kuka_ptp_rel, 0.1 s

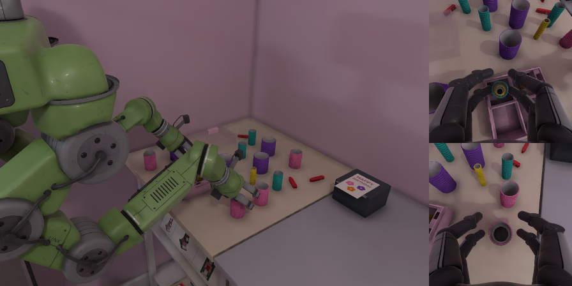R joints -5 -62 87 87 31 -87 107, 488 -134 66, 62 16 -77, 25 -97 0, 61, tips 18 -39 147, 18 38 146, -18 39 147, -18 -38 147. L joints -9 -51 74 97 33 -96 113, 485 118 74, 62 -17 -77, -26 -96 0, 24, tips 18 20 146, 18 -20 147, -18 -22 147, -18 21 147. Torso joints 585. Base. Camera -31 -724 654, 51 72 -47, 81 -58 1

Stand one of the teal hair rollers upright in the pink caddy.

R: GRIP(61.5)
L: GRIP(23.6)
L: SET_middle({middle_x 0.0, middle_y 0.7, middle_z -1.0})
